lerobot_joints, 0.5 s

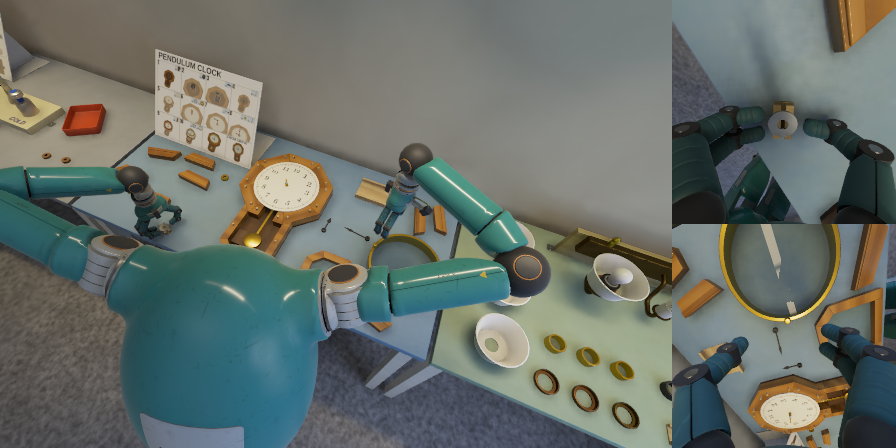R joints 83 111 -42 128 115 -92 -103, 352 -348 198, 0 1 -100, -85 53 0, 80, tips 0 -49 145, 12 48 146, -12 48 146. L joints 69 105 -65 134 -94 65 11, 342 358 9, 1 1 -100, 77 -64 0, 38, tips 0 28 130, 12 -27 131, -12 -27 131. Torso joints 407. Base. Camera -174 -200 907, 57 1 -82, 11 -99 7
{"right_j1.pos": 83.3, "right_j2.pos": 111.4, "right_j3.pos": -42.4, "right_j4.pos": 128.4, "right_j5.pos": 115.0, "right_j6.pos": -91.7, "right_j7.pos": -103.1, "right_grip.pos": 64, "right_thumb_x.pos": 0.0, "right_thumb_y.pos": -49.2, "right_thumb_z.pos": 145.3, "right_index_x.pos": 11.5, "right_index_y.pos": 48.2, "right_index_z.pos": 146.1, "right_middle_x.pos": -11.5, "right_middle_y.pos": 48.1, "right_middle_z.pos": 146.3, "left_j1.pos": 69.3, "left_j2.pos": 105.4, "left_j3.pos": -65.1, "left_j4.pos": 134.2, "left_j5.pos": -94.4, "left_j6.pos": 65.3, "left_j7.pos": 11.1, "left_grip.pos": 30, "left_thumb_x.pos": 0.0, "left_thumb_y.pos": 27.9, "left_thumb_z.pos": 129.6, "left_index_x.pos": 11.5, "left_index_y.pos": -26.8, "left_index_z.pos": 130.6, "left_middle_x.pos": -11.5, "left_middle_y.pos": -27.0, "left_middle_z.pos": 130.5, "t1.pos": 406.8, "forward.pos": 0.0, "left.pos": 0.0, "turn_left.pos": 0.0}

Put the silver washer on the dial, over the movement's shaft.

{"right_j1.pos": 83.3, "right_j2.pos": 111.4, "right_j3.pos": -42.4, "right_j4.pos": 128.4, "right_j5.pos": 115.0, "right_j6.pos": -91.7, "right_j7.pos": -103.1, "right_grip.pos": 64, "right_thumb_x.pos": 0.0, "right_thumb_y.pos": -49.6, "right_thumb_z.pos": 145.3, "right_index_x.pos": 11.5, "right_index_y.pos": 48.6, "right_index_z.pos": 146.1, "right_middle_x.pos": -11.5, "right_middle_y.pos": 48.2, "right_middle_z.pos": 146.4, "left_j1.pos": 69.4, "left_j2.pos": 105.5, "left_j3.pos": -65.1, "left_j4.pos": 134.3, "left_j5.pos": -94.4, "left_j6.pos": 65.3, "left_j7.pos": 11.0, "left_grip.pos": 20, "left_thumb_x.pos": 0.0, "left_thumb_y.pos": 22.9, "left_thumb_z.pos": 129.6, "left_index_x.pos": 11.5, "left_index_y.pos": -19.2, "left_index_z.pos": 130.6, "left_middle_x.pos": -11.5, "left_middle_y.pos": -19.4, "left_middle_z.pos": 130.5, "t1.pos": 406.8, "forward.pos": 0.0, "left.pos": -0.1, "turn_left.pos": 0.0}
